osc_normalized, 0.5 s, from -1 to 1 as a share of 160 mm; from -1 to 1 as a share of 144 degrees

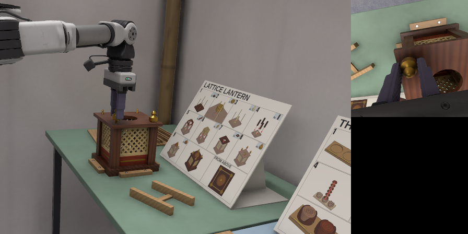R 538 -190 180, 0 1 -100, -8 100 1, 25. Base. Camera 160 -1197 420, 48 85 -22, 88 -47 9

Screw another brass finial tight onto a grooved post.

[0.000, -0.001, -0.051, 0.000, 0.000, -0.049, 0.66, 0.000, 0.000, 0.000]
